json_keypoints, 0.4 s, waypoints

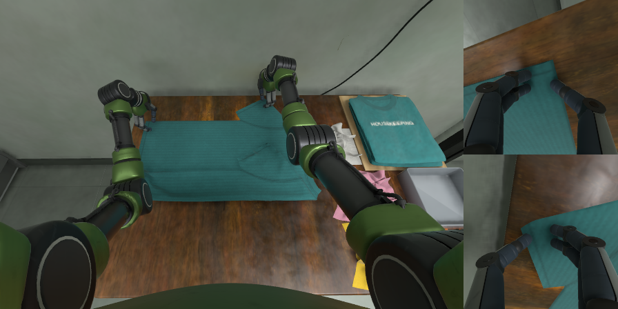R 794 -151 18, -2 -1 -100, -92 -40 3, 27, tips 0 -22 145, 12 22 147, -12 22 147. L 664 349 18, -2 1 -100, 92 -39 -3, 28, tips 0 23 145, 12 -22 147, -12 -22 147. Base. Head 0 60. Camera 100 1 738, 50 0 -87, 0 -100 0
{"right": {"points": [796.3, -149.9, 138.4, 815.0, -141.9, 17.8, 772.0, -160.7, 19.0], "thumb": [0.0, -22.0, 145.0], "index": [11.5, 22.1, 147.0], "middle": [-11.5, 21.9, 146.7]}, "left": {"points": [666.9, 347.3, 138.3, 686.0, 339.6, 17.7, 641.9, 358.0, 19.1], "thumb": [0.0, 23.0, 145.5], "index": [11.5, -22.0, 146.8], "middle": [-11.5, -21.8, 146.7]}, "base": [0.0, 0.0, 0.000], "head": [-0.001, 1.049]}

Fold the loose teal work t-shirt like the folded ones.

{"right": {"points": [792.4, -151.3, 135.3, 806.2, -145.3, 14.8, 772.0, -160.3, 15.9], "thumb": [0.0, -17.9, 146.0], "index": [11.5, 16.1, 147.0], "middle": [-11.5, 16.9, 146.7]}, "left": {"points": [663.3, 348.8, 136.3, 677.2, 343.0, 15.8, 642.8, 357.4, 16.9], "thumb": [0.0, 18.0, 145.4], "index": [11.5, -15.5, 146.8], "middle": [-11.5, -16.9, 146.7]}, "head": [0.002, 1.049]}
